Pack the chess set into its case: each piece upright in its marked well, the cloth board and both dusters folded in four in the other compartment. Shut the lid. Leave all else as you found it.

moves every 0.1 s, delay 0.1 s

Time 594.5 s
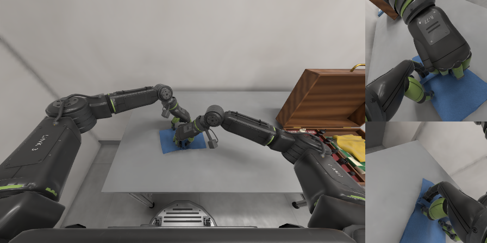C549 R500627328496600508400497494011t515536623i523562625m506563626r491540564l479539558e593585297 L495626350482598491402481496048t515483624i523420625m506420625r490460566l478461559e421561313 E500549

hold
Li500502500m500498502
hold
Li500503500m500499502
hold
Li500502500m499499501
L499502499500500500500
L498503499500500498500m500499501
L498503499500500497500m500499501
L497503499500499496500m500499501
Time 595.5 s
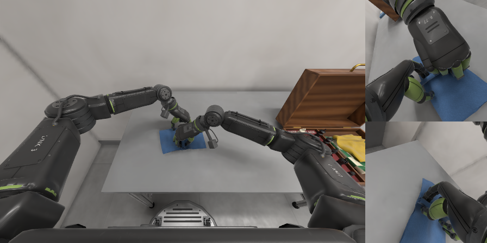C549 R500627328496600508400497494011t515536623i523563625m506563626r491540564l479539558e593585297 L495626350485599492401484496045t515483624i523424625m506423626r490460566l478461559e419562312 E500549

L497503498500499495500
L498503498500500495500m500499501
L498503498500500495500
L498504498500499495500m500500501
L498504498500499495500m500499500
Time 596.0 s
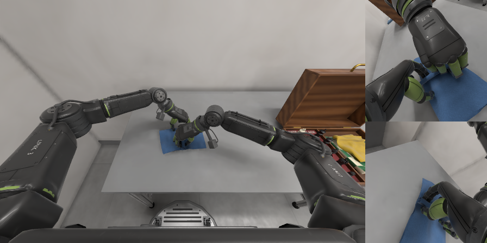C549 R500627328496600508400497494011t515536623i523563625m506563626r491540564l479539558e593585297 L495627350495600492400495495044t515483624i523424625m506424626r490460566l478461559e415566310 E500549

L498504498500499495500m500499500
L498504498500500495500
L498503498500500495500
L498503498500500496500
hold
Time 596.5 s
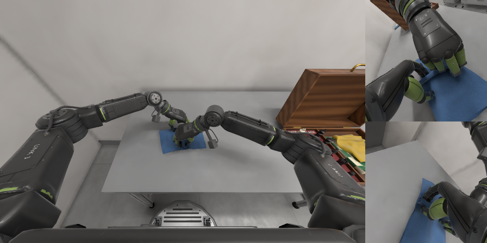C549 R500627328496600508400497494012t515536623i523562625m506563626r491540564l479539558e593585297 L495627350505600493400504494044t515482624i523424625m506423626r490460566l478461559e411569308 E500549

L500504499499500499500m500501500
L500504499
L500504498500500499500t499500500
hold
L499504498
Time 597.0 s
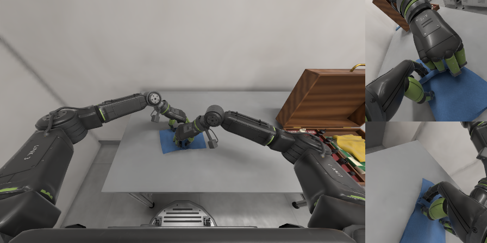C549 R500627328496600508400497494012t515536623i523562625m506563626r491540564l479539558e593585297 L495627350505600493400505493044t515483624i523424625m506424626r490460566l478461559e411569308 E500549

Lt500498500i500501500m500502499
L500504499t500492500i500504500m500505499r500500499l501500499
L501504499t501486498i500507499m500507498r500500497l501500497
L502504498t501482497i499508499m500508498
L502504498t501486497i499507499m500507499r500500497l501500497
L502502498t500493499r500500497
